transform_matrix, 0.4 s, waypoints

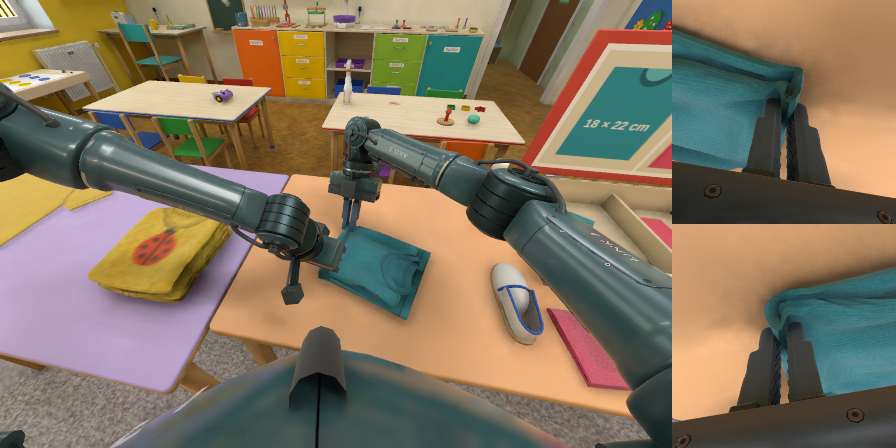R 520 -57 29, -39 14 -91, -47 -88 6, 7. L 414 3 29, 33 -25 -91, 46 88 -7, 7. Base. Head -3 45. Camera 110 -4 446, 71 -4 -71, -5 -100 0
right matrix: 0.792 -0.468 -0.392 0.520 -0.451 -0.881 0.141 -0.057 -0.411 0.065 -0.909 0.029; gripper: 0.007
left matrix: -0.820 0.465 0.335 0.414 0.399 0.883 -0.248 0.003 -0.410 -0.069 -0.909 0.029; gripper: 0.007
base: 0.000 0.000 0.000
head: -0.051 0.787

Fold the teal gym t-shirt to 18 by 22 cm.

right matrix: 0.841 -0.365 -0.399 0.518 -0.357 -0.929 0.097 -0.042 -0.406 0.061 -0.912 0.028; gripper: 0.006
left matrix: -0.861 0.362 0.357 0.404 0.307 0.930 -0.203 0.005 -0.405 -0.065 -0.912 0.028; gripper: 0.004
head: -0.049 0.787
